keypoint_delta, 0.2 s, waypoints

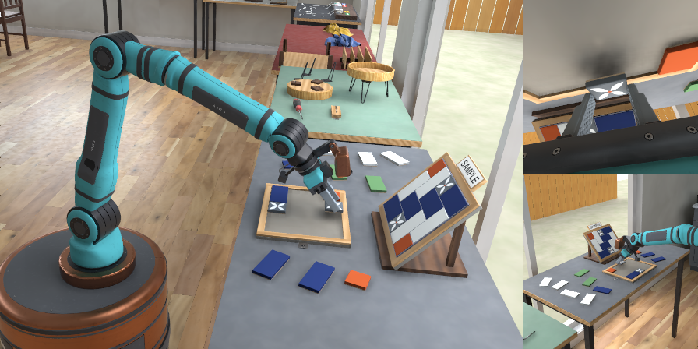R 237 661 1213, 62 78 -6, 9 0 100, 48. Camera 710, 2 44 90, 100 -6 0

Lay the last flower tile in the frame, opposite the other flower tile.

R499501498500501508499501490
